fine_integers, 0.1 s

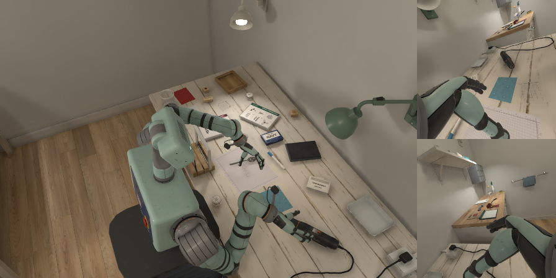R 419 -272 318, 87 -8 -49, -11 -99 -3, 81, tips 13 -10 103, 18 89 104, 3 90 105. L 448 163 129, -16 -30 -94, -78 62 -6, 81, tips 13 10 103, 18 -88 104, 3 -89 105. Base. Camera -72 -748 1462, 23 64 -74, 92 -40 -6
41863,-27235,31826,26836,-1665,15645,8060,1260,-1033,10330,1784,8897,10428,339,8962,10529,44804,16271,12870,12199,-25715,2923,8060,1253,1000,10316,1788,-8847,10416,327,-8929,10523,0,0,0

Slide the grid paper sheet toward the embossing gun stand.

41879,-27241,31819,26838,-1663,15636,8060,1258,-1031,10331,1785,8896,10429,337,8961,10529,43862,14828,12631,13938,-24407,3754,8060,1261,1061,10303,1784,-8912,10390,331,-8964,10513,-2,-12,0
